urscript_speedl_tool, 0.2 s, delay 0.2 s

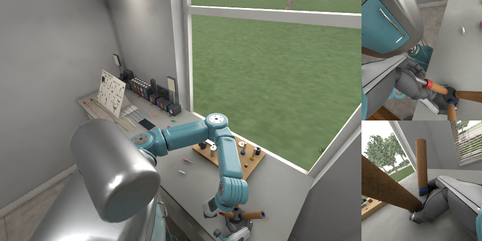R 201 846 306, 6 36 93, 100 0 -6, 60, tips 15 9 124, 23 85 126, 7 83 125. L 109 686 269, 44 88 17, 88 -46 13, 41, tips 15 -18 125, 24 -74 125, 6 -75 125. Base. Camera 863, -4 65 76, 100 6 0

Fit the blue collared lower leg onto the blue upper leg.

speedl(in_tool([0.000, 0.000, 0.000, 0.00, 0.00, 0.00]), a=5) # right
rq_move(136) # right
set_thumb([0.000, 0.000, 0.000]) # right
set_index([0.000, 0.000, 0.000]) # right
set_middle([0.000, 0.000, 0.000]) # right
speedl(in_tool([0.005, -0.012, -0.144, 0.05, 0.00, -0.12]), a=5) # left
rq_move(145) # left
set_thumb([0.000, 0.000, 0.000]) # left
set_index([0.000, 0.000, 0.000]) # left
set_middle([0.000, 0.000, 0.000]) # left
set_base([0.000, 0.000, 0.00])
